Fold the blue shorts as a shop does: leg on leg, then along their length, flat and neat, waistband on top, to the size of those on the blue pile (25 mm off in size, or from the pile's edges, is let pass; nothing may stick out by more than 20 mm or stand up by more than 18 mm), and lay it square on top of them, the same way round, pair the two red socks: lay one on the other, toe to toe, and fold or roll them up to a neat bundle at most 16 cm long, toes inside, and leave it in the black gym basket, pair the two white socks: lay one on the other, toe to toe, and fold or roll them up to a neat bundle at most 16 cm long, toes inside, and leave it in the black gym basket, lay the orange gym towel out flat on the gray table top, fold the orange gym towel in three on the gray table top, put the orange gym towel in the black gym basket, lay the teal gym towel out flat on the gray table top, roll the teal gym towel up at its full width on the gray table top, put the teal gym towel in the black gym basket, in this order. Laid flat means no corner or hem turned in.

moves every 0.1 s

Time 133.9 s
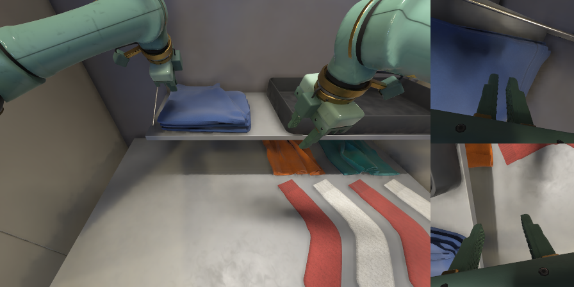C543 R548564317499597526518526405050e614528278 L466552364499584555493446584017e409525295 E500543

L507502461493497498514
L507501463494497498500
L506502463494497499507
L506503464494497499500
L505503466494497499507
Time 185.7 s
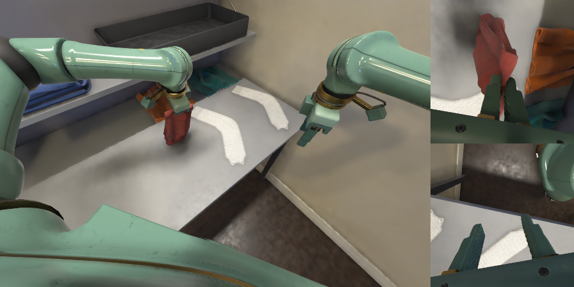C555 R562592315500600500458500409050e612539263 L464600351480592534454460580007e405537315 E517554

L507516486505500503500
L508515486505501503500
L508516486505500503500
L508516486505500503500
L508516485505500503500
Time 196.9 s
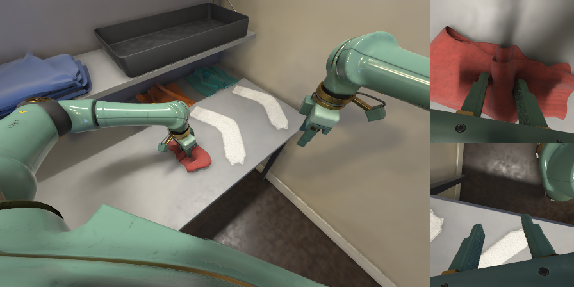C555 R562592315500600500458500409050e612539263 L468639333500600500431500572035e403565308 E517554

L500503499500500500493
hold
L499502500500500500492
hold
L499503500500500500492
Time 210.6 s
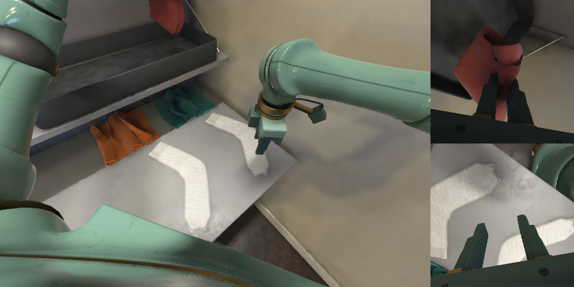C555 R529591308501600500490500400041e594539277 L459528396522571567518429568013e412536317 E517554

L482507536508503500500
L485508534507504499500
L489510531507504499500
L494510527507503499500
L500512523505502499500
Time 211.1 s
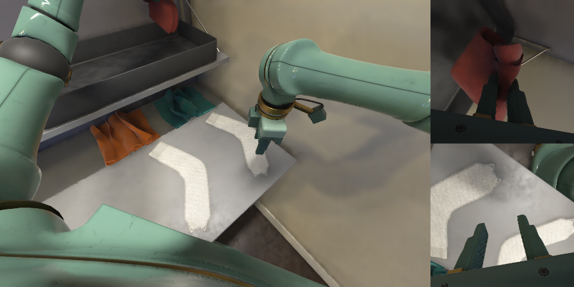C555 R529591308501600500490500400041e594539277 L453534414527563573521422559013e414540318 E517554

L504513520504501499500
L506515517
L506518515503500500500
L507519514
L507519513502500499500
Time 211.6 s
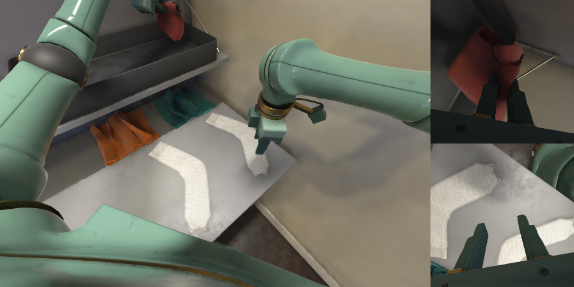C555 R529591308501600500490500400041e594539277 L455544423528560575521420556013e420543320 E517554

L507517510
L505515508
L503508504
L501502501501500500500
hold
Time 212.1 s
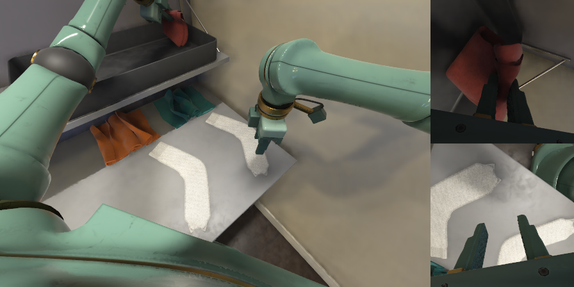C555 R529591308501600500490500400041e594539277 L457550427528559576521419555013e423545321 E517554

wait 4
L501498500
hold
hold
hold
L499499499
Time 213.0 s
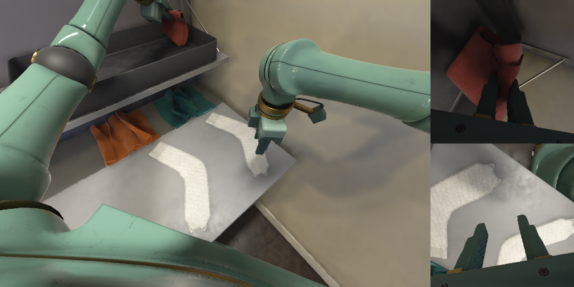C555 R529591308501600500490500400041e594539277 L458549427528559576521419555013e423545321 E517554

hold
hold
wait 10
L500500499
L500503498
L499504498
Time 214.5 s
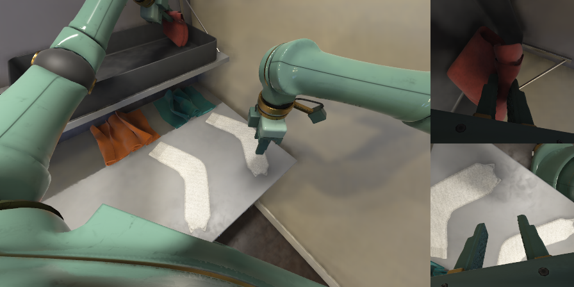C555 R529591308501600500490500400041e594539277 L457550426528559576521419555013e423545321 E517554

L499504498
L499505497500501500500
L500505497
L500504497
L499504497499500500500
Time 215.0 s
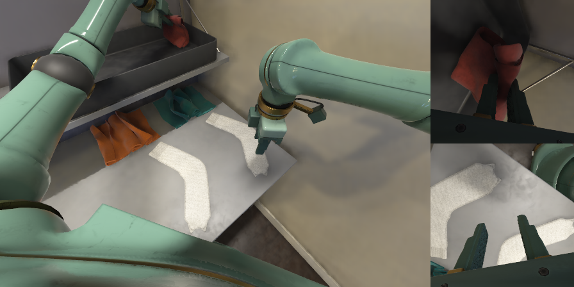C555 R529591308501600500490500400041e594539277 L457553425528560575521420556013e421548320 E517554

L499505497
L499504497
L499504497
L499504497500500501500
L499504496
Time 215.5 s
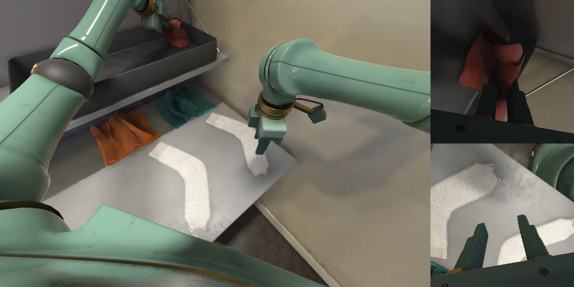C555 R529591308501600500490500400041e594539277 L456556424528561575521420557013e419550319 E517554

L499504496
L498505497499500500500
L498504497
L499504496499500500500
L499504496
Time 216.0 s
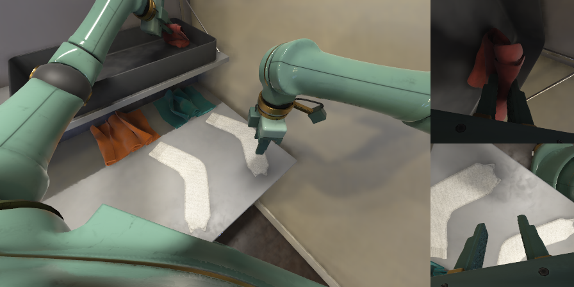C555 R529591308501600500490500400041e594539277 L456558422528562574521421558013e417551318 E517554

L498504496499501501500
L497504496
L497505496499500500500
L497505496499500500500
L496506497
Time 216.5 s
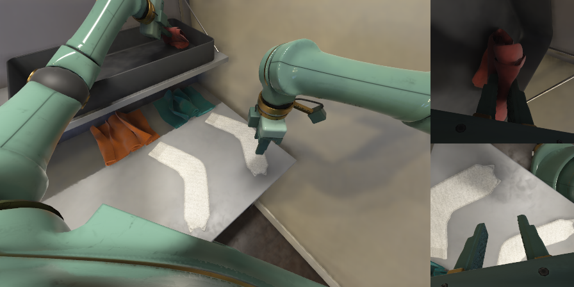C554 R529591308500600501490501400041e593539278 L455560420527563573522422559013e415553318 E517554

L495508497499500501500
L494510497498500501500
L493510497
L492511497498500500500
R496500502 L495502502500500500500
hold
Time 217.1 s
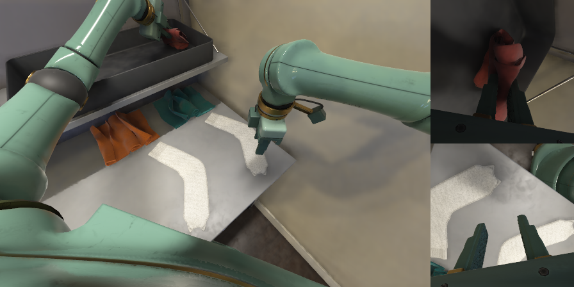C554 R529592308500600501490501400041e592539278 L455560419527564572523423559013e413553318 E517554

hold
hold
hold
L496500501
L498497500
L498495500
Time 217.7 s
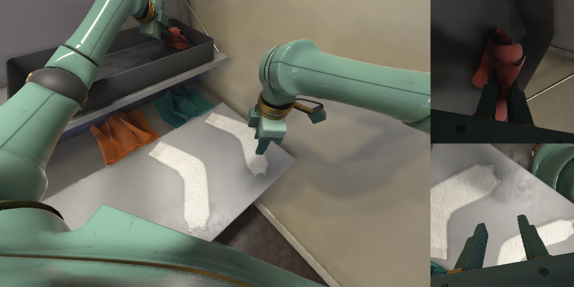C554 R529591308500600501490501400041e593539278 L456559419527564572523423559013e414553318 E517554

L498496500
hold
L498501502
hold
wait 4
L499501501e496495500
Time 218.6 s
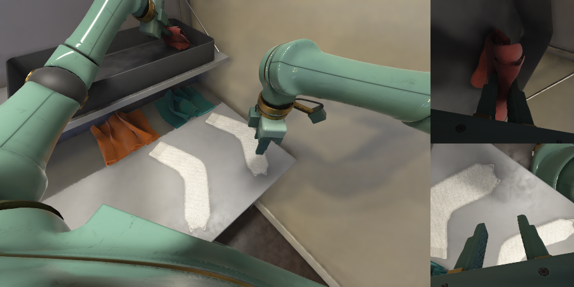C554 R529591308501600501490501400041e593539278 L456559419527564572523423560013e415553318 E517554

Le490487499
Le487481499
L495501501e487479498
L496504503
hold
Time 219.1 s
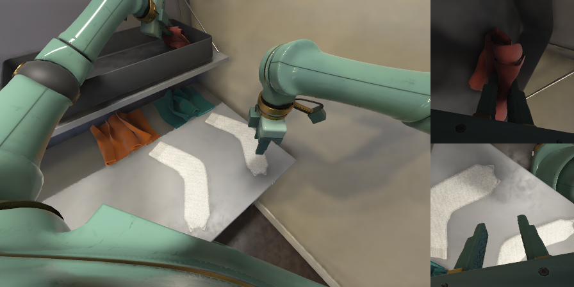C554 R529592308500600501490501400041e593539278 L457559419527564572523423559013e412549318 E517554

hold
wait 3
R498499502 L497501502
R497494502e500485499 L496495502e502496499
R497487502e498470497 L496486502e504489498
R498479501e498463495 L498479501e506483498
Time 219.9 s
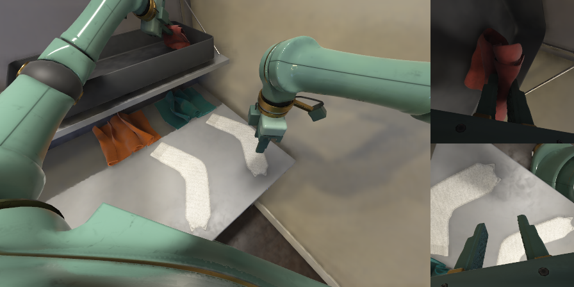C555 R529591309501600501490501400041e594536278 L457558419527564572523423559013e414551318 E517554

R499476500e498464494 L499476500e507482498
R500477500e497468495 L500477500e507481498
R500480499e497473495 L500480500501500501500e506481497
R500479499e497473495 L500479499e506480497
R500479499e497473495 L500479499e506479497
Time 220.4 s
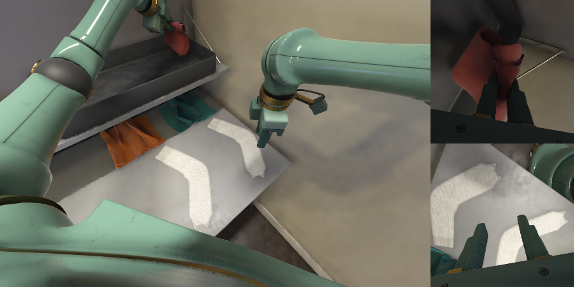C555 R530590312501600500490500400041e593530278 L458557423527564572523423559013e419551320 E517554

R500480500e497473496 L500480500e507479498
R500484500e497477496 L500484500e507482498
R500490500e498484498 L500491500500500500500e506488498
Re499493499 L500498500e503496500
hold
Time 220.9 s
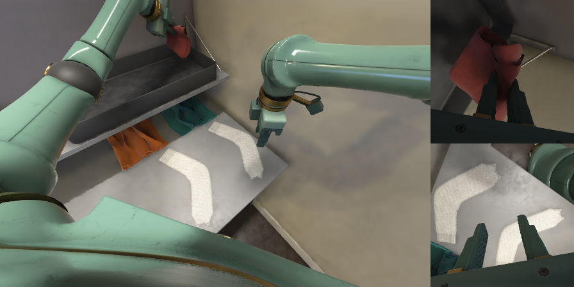C555 R531592314501600500490500400041e593528279 L459560425527564572523423560013e423551321 E517554

hold
L500497500
hold
hold
hold
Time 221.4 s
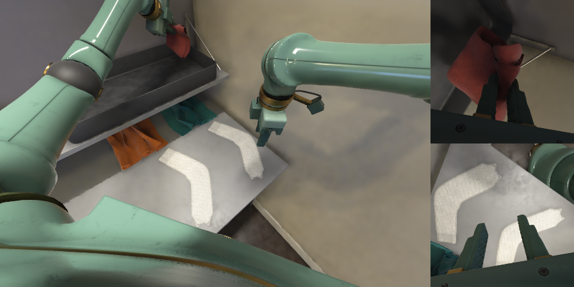C555 R531592314501600500490500400041e593527279 L459560425527564572523423560013e423551321 E517554

hold
hold
hold
hold
hold
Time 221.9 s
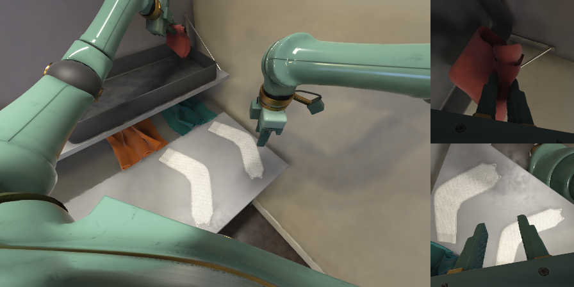C555 R531592314501600500490500400041e593527279 L459560425527564572523423560013e423551321 E517554

hold
hold
Le497497500
Le492491500
L501499499e488486499
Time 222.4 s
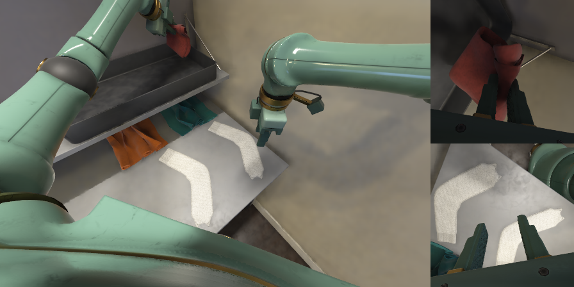C555 R531592314501600500490500400041e593527279 L459560425526564572523423559013e421549321 E517554

Le489485499
Le490484499
Le492484500
Le493485499
Le494483499
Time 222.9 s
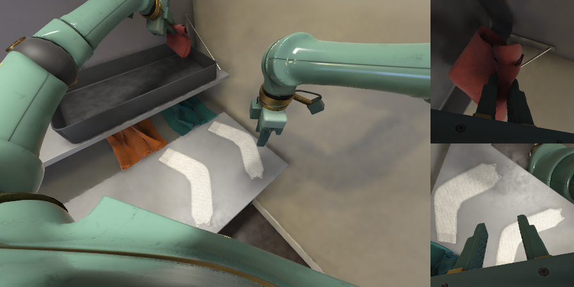C555 R531592314501600500490500400041e593527278 L459560425526564572523423559013e416541320 E517554

Le495483499
Le497484500
Le497484498
hold
hold
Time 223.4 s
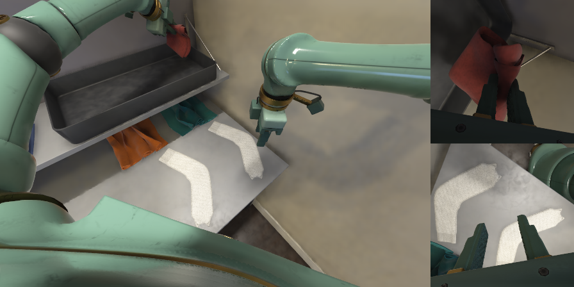C555 R531592314501600500490500400041e593527279 L459560425527564572523423559013e414533320 E517554

hold
hold
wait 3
L500500500
L500501502
L500502503
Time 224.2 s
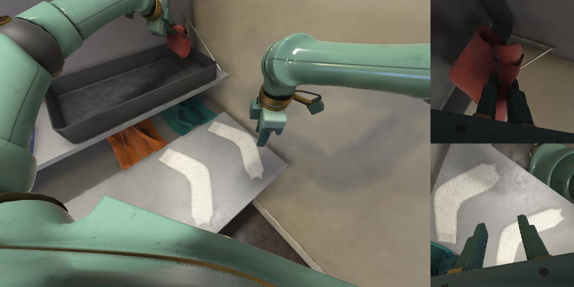C555 R531592314501600500490500400041e593527279 L459560426527564572523423560013e415533320 E517554

L501503503
L501503504501500500500
L501502504
L501502504501500499500
L501503503
